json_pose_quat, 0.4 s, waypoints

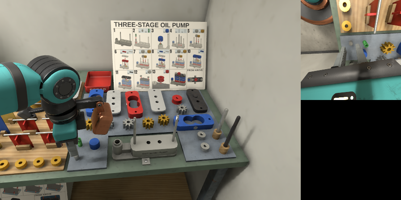R 440 44 59, 0 1 -100, 45 89 1, 28. Camera 337 -333 512, 57 53 -63, 71 -70 5
{"arm": {"position": [0.440, 0.044, 0.059], "rotation": [0.001, -0.233, -0.972, -0.004], "gripper": 0.028}}

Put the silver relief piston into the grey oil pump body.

{"arm": {"position": [0.439, 0.045, 0.025], "rotation": [-0.001, -0.233, -0.973, -0.003]}}
